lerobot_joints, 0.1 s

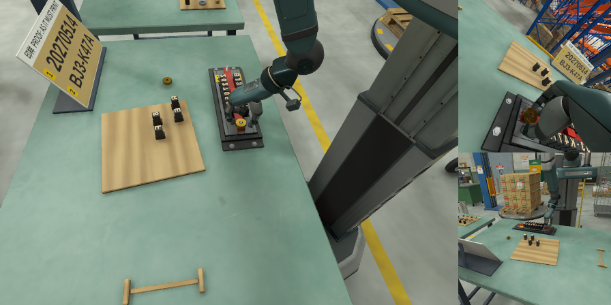R joints 38 77 128 -62 0, 338 -195 51, 0 0 -100, 79 -61 0, 21, tips 15 22 124, 15 72 125, 6 43 74. Torso joints 930. Base. Camera 617 200 555, -32 -51 -80, -88 48 4
{"j1.pos": 37.6, "j2.pos": 76.5, "j3.pos": 128.1, "j4.pos": -61.8, "j5.pos": 0.0, "grip.pos": 22, "thumb_x.pos": 15.2, "thumb_y.pos": 21.7, "thumb_z.pos": 124.4, "index_x.pos": 14.9, "index_y.pos": 71.8, "index_z.pos": 124.9, "middle_x.pos": 6.3, "middle_y.pos": 43.2, "middle_z.pos": 74.1, "t1.pos": 930.2, "forward.pos": 0.0, "left.pos": 0.0, "turn_left.pos": 0.0}

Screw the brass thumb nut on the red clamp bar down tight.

{"j1.pos": 37.6, "j2.pos": 76.7, "j3.pos": 127.6, "j4.pos": -61.5, "j5.pos": -0.1, "grip.pos": 22, "thumb_x.pos": 15.7, "thumb_y.pos": 22.3, "thumb_z.pos": 124.3, "index_x.pos": 14.9, "index_y.pos": 71.0, "index_z.pos": 125.0, "middle_x.pos": 6.3, "middle_y.pos": 43.3, "middle_z.pos": 73.9, "t1.pos": 930.2, "forward.pos": -0.1, "left.pos": 0.0, "turn_left.pos": 0.0}
